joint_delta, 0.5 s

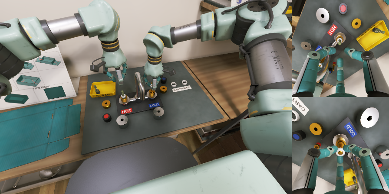R joints 110 31 -119 99 -99 83 107, 511 -163 1012, 0 0 -100, -35 94 0, 18, tips 0 -16 145, 15 8 146, -16 8 146. L joints 102 11 -91 85 138 -113 1, 511 2 1092, 0 0 -100, 34 94 0, 26, tips 0 21 147, 19 -11 147, -18 -10 146. Torso joints 417. Base. Head -14 51. Camera 101 -20 1446, 61 -16 -78, -25 -97 0

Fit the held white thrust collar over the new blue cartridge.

R485499498502490487512485t500511494i488492494m512492493 L500500500500500500500501i500500500m500500500 B500500500 E501500
